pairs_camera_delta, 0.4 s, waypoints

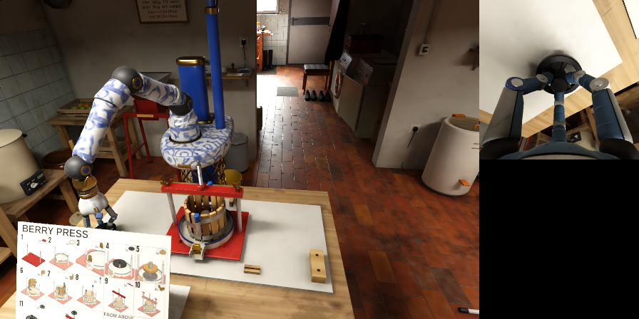R -489 240 949, 3 86 52, -99 10 -11, 20, tips 0 -19 146, 16 9 146, -15 9 146. Base. Camera 1545, -3 -86 -52

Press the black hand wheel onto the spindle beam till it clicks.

position x=+52 y=-71 z=-43 rotation rx=-0.5 ry=-8.5 rz=-5.6 grip=+3 thumb thumb_x=+0 thumb_y=+30 thumb_z=-20 index index_x=-38 index_y=-21 index_z=-33 middle middle_x=+38 middle_y=-22 middle_z=-35 | base forward=+0 left=+0 turn_left=+0.0
